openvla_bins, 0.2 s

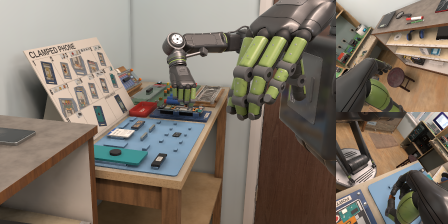R 62 -14 1182, 0 96 29, 27 28 -92, 1, tips 17 34 106, 19 57 108, 6 45 64, -10 41 58, -21 41 52. L 126 -17 441, -1 96 29, 81 -16 56, 96, tips 15 12 123, 21 -106 124, 4 -106 125, -13 -107 122, -28 -104 102. Base. Camera 388, 1 -96 -29

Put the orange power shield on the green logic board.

112 115 165 129 176 142 0 128 128 128 128 128 128 128 128 128 128 128 128 128 128 128 128 128 129 128 128 128 255 128 128 128 128 128 128 128 128 128 128 128 128 128 128 128 128 128 128
